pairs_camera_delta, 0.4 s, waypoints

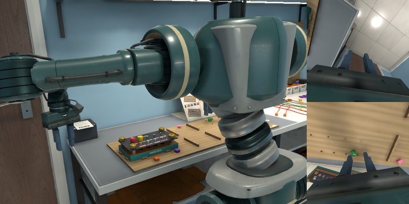R 288 54 1333, 6 97 23, -65 21 -73, 34. L -295 143 850, 6 97 23, -69 21 -70, 35. Base. Camera 448, -6 -97 -24

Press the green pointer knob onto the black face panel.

R: position x=+11 y=+7 z=+10 rotation rx=+0.2 ry=-2.7 rz=-1.1 | L: position x=+0 y=+0 z=+0 rotation rx=+0.2 ry=-0.4 rz=+0.2 | base forward=+0 left=+0 turn_left=+0.0
